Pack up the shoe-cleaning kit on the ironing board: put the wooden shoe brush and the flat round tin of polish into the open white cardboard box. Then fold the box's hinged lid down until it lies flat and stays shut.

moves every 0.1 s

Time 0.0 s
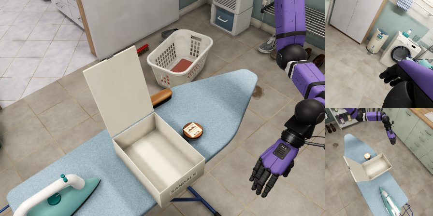C548 R573703357498598482422488439093t515490622i521603619m504605623r487605619l472601598e605667458

hold
R498500503502498502500
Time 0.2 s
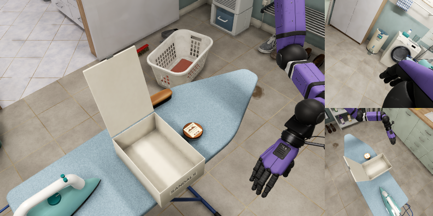C548 R573703357498598482422488439093t515490622i521603619m504605623r487605619l472601598e605667458

R495500509506493505500
R490500518510488510500
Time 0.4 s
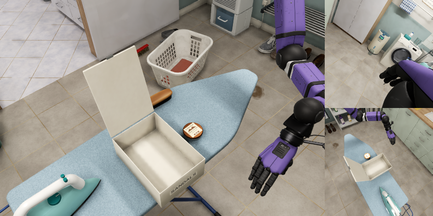C548 R572703360495599487427487433093t515490622i521603619m504605623r487605619l472601598e605668459

R485500528513484515500
R481501536513481520500
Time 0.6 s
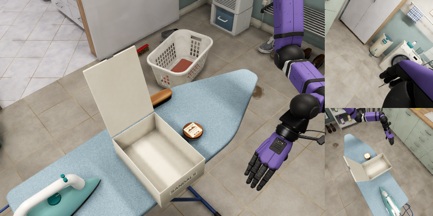C548 R568703366484598494437485424093t515490622i521603619m504605623r487605619l472601598e604669461

R476501543510481523500
R472502549507482524500
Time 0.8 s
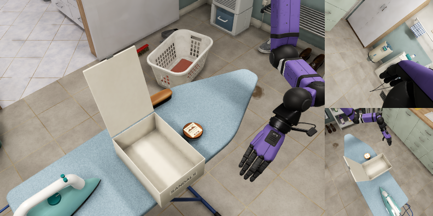C548 R562703375468595496451480415093t515490622i521603619m504605623r487605619l472602598e603675469

R469502552505483522500
R467502554506485520500
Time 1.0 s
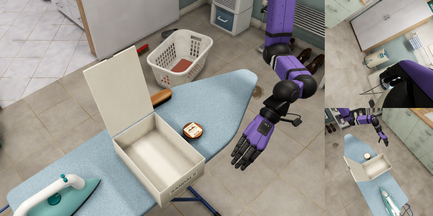C548 R554703385454589495464476410093t515490622i521603619m504605623r487605619l472602598e601681482

R466502554507486517500
R466501553509487515500
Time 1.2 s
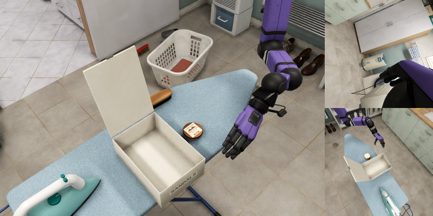C548 R547703396445583494476477406093t515490622i521603619m504605623r487605619l472602598e598685495

R465501553512488513500
R465501552514489512500
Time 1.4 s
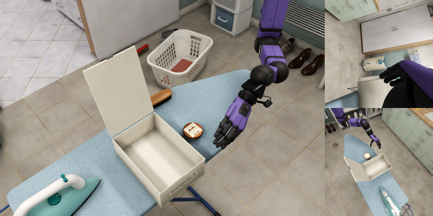C548 R539703406437578496486484402093t515490622i521603619m504605623r487605619l472602598e598686505

R465502551515489511500
R468502548514490511500
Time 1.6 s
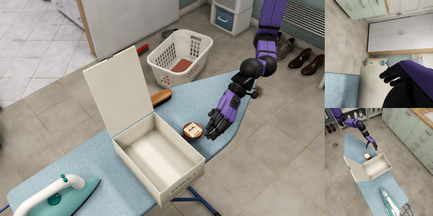C548 R531703416431573499495493400093t515490622i521603619m504605623r487605619l472602598e598687513

R474501539510491509500
R483501526505494506500
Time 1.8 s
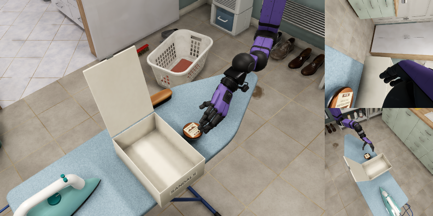C548 R527703422428569499500498400093t515490622i521603619m504605623r487605619l472602598e600687519

R492501513502497503500
hold
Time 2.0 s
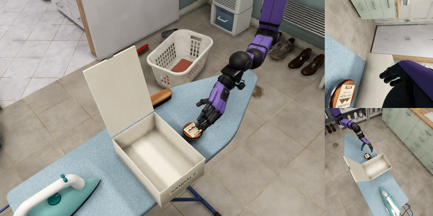C548 R524703425426567498502500400093t515490622i521603619m504605623r487605619l472602598e602687521

hold
R495509499
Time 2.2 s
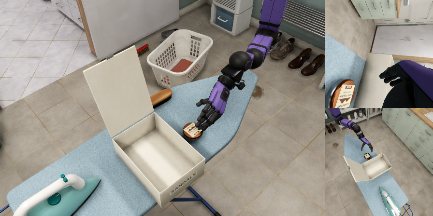C548 R524703425426567498502500400093t515490622i521603619m504605623r487605619l472602598e602687521

R491519498
R487529499
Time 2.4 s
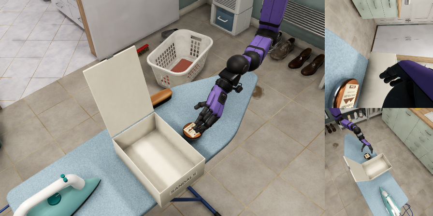C548 R522708425426567498502500400093t515490622i521603619m504605623r487605619l472602598e602687521

R486533498
R488534499
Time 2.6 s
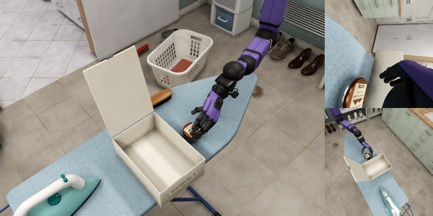C548 R519715424426567499502500400093t515490622i521603619m504605623r487605619l472602598e602687520

R492530499
R497525500
